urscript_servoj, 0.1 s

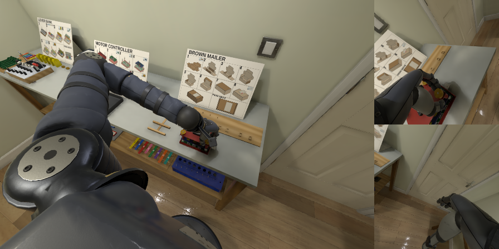R joints -8 65 54 126 80 -105 16, 357 -452 332, 0 0 -100, 100 0 0, 96, tips 15 -12 123, 21 106 124, 4 106 125, -13 107 122, -28 104 102. L joints 88 61 -115 132 35 -57 75, 432 190 92, -4 1 -100, -96 27 4, 30, tips 15 -24 124, 24 -70 125, 6 -70 125, -10 -40 66, -21 -39 60. Torso joints 730. Base. Head 38 50. Camera 110 48 616, 50 40 -77, 62 -78 0
servoj([-0.1348, 1.1430, 0.9422, 2.2057, 1.3920, -1.8370, 0.2840]) # right
rq_move(0) # right
set_thumb([0.015, -0.012, 0.123]) # right
set_index([0.021, 0.106, 0.124]) # right
set_middle([0.004, 0.106, 0.125]) # right
set_ring([-0.013, 0.107, 0.122]) # right
set_little([-0.028, 0.104, 0.102]) # right
servoj([1.5358, 1.0679, -1.9997, 2.3050, 0.6178, -0.9995, 1.3043]) # left
rq_move(175) # left
set_thumb([0.015, -0.024, 0.124]) # left
set_index([0.024, -0.070, 0.125]) # left
set_middle([0.006, -0.070, 0.125]) # left
set_ring([-0.010, -0.040, 0.066]) # left
set_little([-0.021, -0.039, 0.060]) # left
set_torso([0.730])
set_base([0.000, 0.000, 0.0000])
set_head([0.6698, 0.8804])

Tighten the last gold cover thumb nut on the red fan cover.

servoj([-0.1377, 1.1376, 0.9397, 2.2069, 1.3865, -1.8336, 0.2803]) # right
servoj([1.4462, 0.9166, -1.9155, 2.3201, 0.5843, -1.4156, 1.8002]) # left
rq_move(174) # left
set_index([0.024, -0.069, 0.125]) # left
set_middle([0.006, -0.069, 0.125]) # left
set_little([-0.021, -0.039, 0.059]) # left
set_torso([0.732])
set_base([0.000, 0.000, 0.0003])
set_head([0.6670, 0.8802])
